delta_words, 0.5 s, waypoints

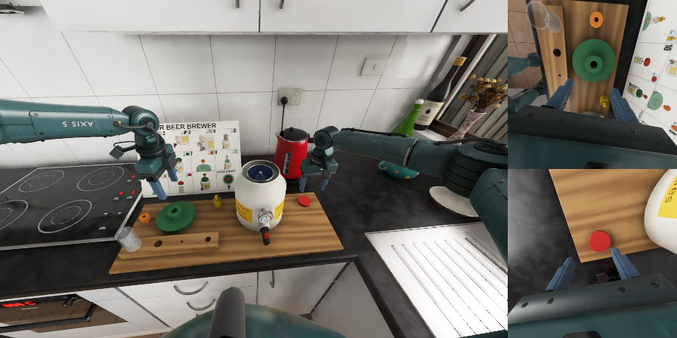R 221 446 468, 0 100 1, -99 0 -11, 69. L -264 359 381, 0 100 0, 7 0 100, 68. Base. Camera 535, 0 61 79, 100 0 0

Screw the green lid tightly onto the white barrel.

R right 0 tipaway 0 L left 16 down 69 near 1 ccw 15 B500500500
